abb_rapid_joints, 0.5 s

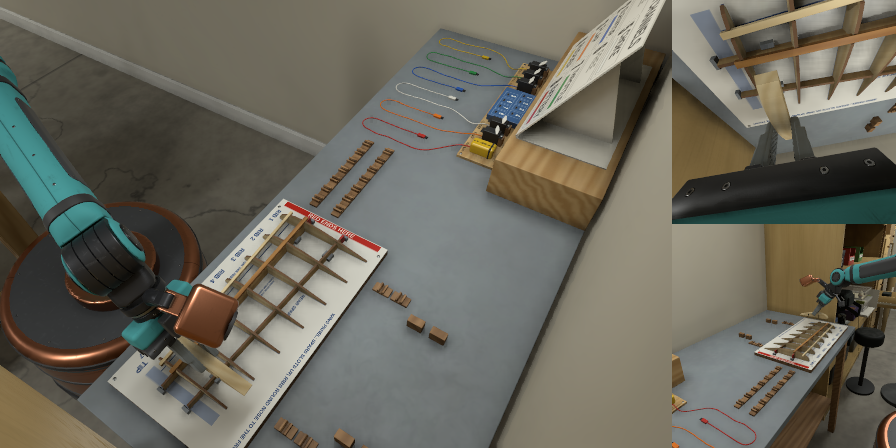R joints 34 -2 110 13 42 -24, 639 -350 101, 50 -16 -85, 30 95 0, 20. Camera 953 -602 823, -19 60 -77, 97 26 -4
MoveAbsJ [34.1,-2.0,109.6,13.1,42.4,-23.6], vmax, fine, tool0;
g_MoveTo 19.7;

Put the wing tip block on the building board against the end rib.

MoveAbsJ [40.1,-2.6,114.2,17.0,40.0,-31.7], vmax, fine, tool0;
g_MoveTo 17.9;
